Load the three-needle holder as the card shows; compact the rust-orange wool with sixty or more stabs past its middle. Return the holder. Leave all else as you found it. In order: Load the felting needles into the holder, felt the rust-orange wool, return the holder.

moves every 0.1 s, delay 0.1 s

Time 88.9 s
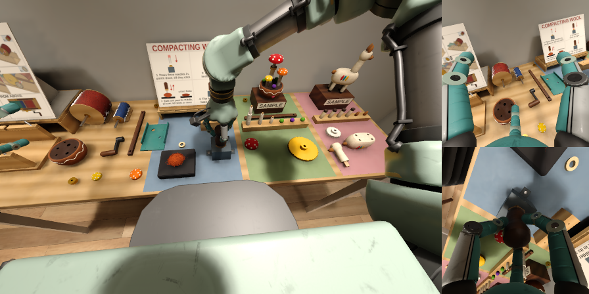C555 R501598336500600500491500600029t500478645i523506645m484517645e561502323 L374559317516520597593465492142t500582647i571459647m429459647e377611234 E495555

R501498499500523500500i464495480m521471480
Rt500524487i464499481m520468480
R502498499500505500500i464501481m519466479
Ri463503481m518465479
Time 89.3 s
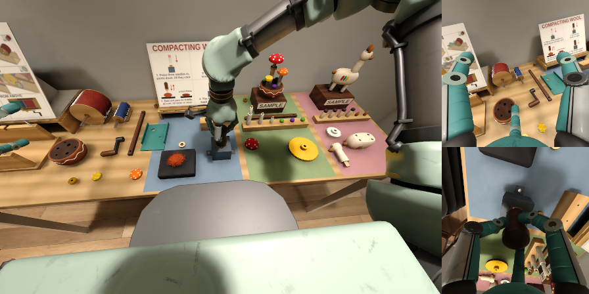C555 R501598336500600500521500598029t500479645i522501644m486520645e559501322 L374559317516520597593465492142t500582647i571459647m429459647e377611234 E495555

hold
Ri462505482m519466479
Rt500512495i479500492m515484491
Rt500499500i500499500m501501500
Rt500498500i501501500m500502500
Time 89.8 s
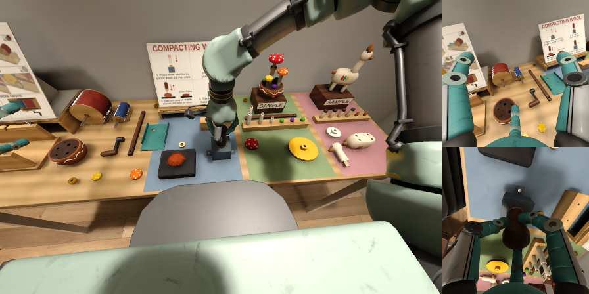C555 R501598336500600500522500598029t500479645i523501645m483516645e560501322 L374559317516520597593465492142t500582647i571459647m429459647e377611234 E495555

Rt500497500i501502500m499502500
Rt500497500i501503500m498502500
Rt500495500i503506500m495501500
Ri504507500m494498500
